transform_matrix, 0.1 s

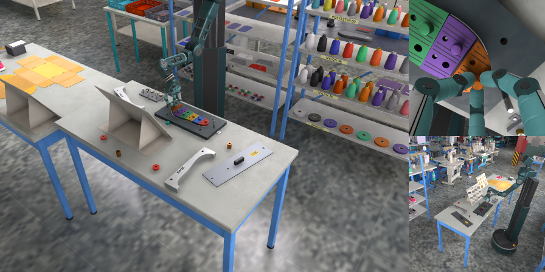R 403 -293 75, 0 0 -100, -63 -77 0, 9, tips 0 -11 152, 11 7 152, -11 7 152. Base. Camera 2155 -345 1204, -78 10 -62, 14 99 -1
matrix: 0.774 -0.633 0.001 0.403 -0.633 -0.774 0.003 -0.293 -0.001 -0.003 -1.000 0.075; gripper: 0.009; thumb: 0.000 -0.011 0.152; index: 0.011 0.007 0.152; middle: -0.011 0.007 0.152
base: 0.000 0.000 0.000

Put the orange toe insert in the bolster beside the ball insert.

matrix: 0.776 -0.631 0.000 0.402 -0.631 -0.776 -0.005 -0.294 0.003 0.004 -1.000 0.072; gripper: 0.000; thumb: 0.000 0.003 0.144; index: -0.009 -0.003 0.139; middle: 0.007 -0.004 0.140
